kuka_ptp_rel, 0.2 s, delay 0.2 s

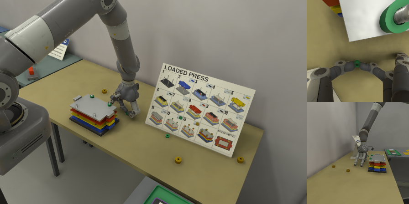R joints 18 58 12 97 -28 31 -72, 613 -83 9, 1 1 -100, 34 94 2, 10, tips 0 -19 158, 30 113 166, 0 14 160, -30 115 165. Torso joints 856. Base. Camera -243 -576 794, 75 31 -58, 43 -90 7

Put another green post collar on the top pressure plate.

PTP_REL {A1 0.05, A2 -0.31, A3 0.07, A4 0.18, A5 0.00, A6 0.15, A7 -0.06}
GRIP(0.0)
SET_thumb({thumb_x 0.0, thumb_y 1.0, thumb_z -0.9})
SET_index({index_x 0.0, index_y -2.3, index_z 1.6})
SET_middle({middle_x 0.0, middle_y -2.1, middle_z -0.8})
SET_ring({ring_x 0.0, ring_y -4.5, ring_z 2.7})
